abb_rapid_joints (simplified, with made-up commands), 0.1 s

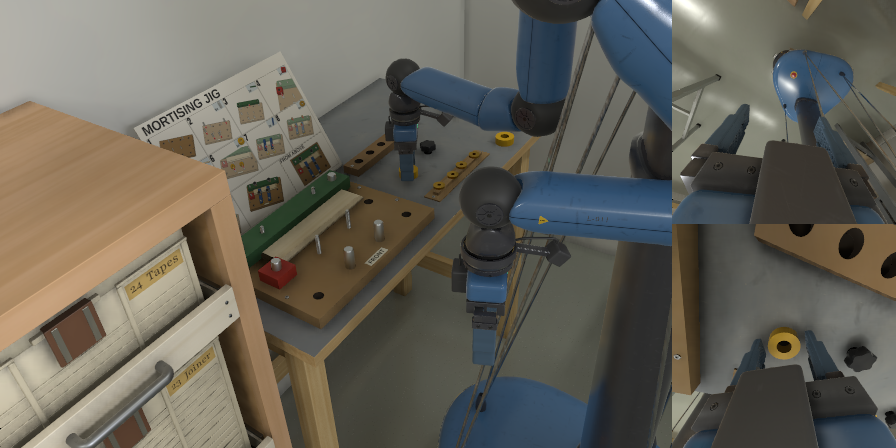R joints 32 -8 102 0 -94 -38, 339 -380 820, 0 0 -100, 9 -100 0, 58. L joints 0 -51 145 0 -94 0, 139 216 925, 0 0 -100, 0 -100 0, 94. Torso joints 756. Base. Camera 126 881 1596, 25 -77 -58, -97 -23 -11
T_ROB_R: MoveAbsJ [32.4,-7.9,102.3,0.0,-94.4,-37.8], v10, fine, tool0;
T_ROB_R: g_MoveTo 58.2;
T_ROB_L: MoveAbsJ [0.5,-51.4,145.0,0.0,-93.6,-0.5], v10, fine, tool0;
T_ROB_L: g_MoveTo 94.0;
Set_torso [756.4];
Set_base [0.0,0.0,0.0];

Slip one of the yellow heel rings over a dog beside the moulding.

T_ROB_R: MoveAbsJ [32.4,-7.9,101.5,0.0,-93.6,-37.8], v40, fine, tool0;
